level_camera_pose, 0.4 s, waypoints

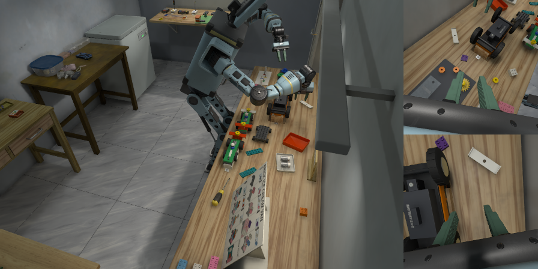R 580 998 1514, 5 97 24, 97 0 -24, 49. L 531 909 1873, 10 72 -69, -99 1 -13, 27. Base. Camera 1127, -3 64 77, 100 4 0
R645749629505597524597500476049 L633727718510572431401501487027 B500500500

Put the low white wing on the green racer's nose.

R658759642499599511599499517049
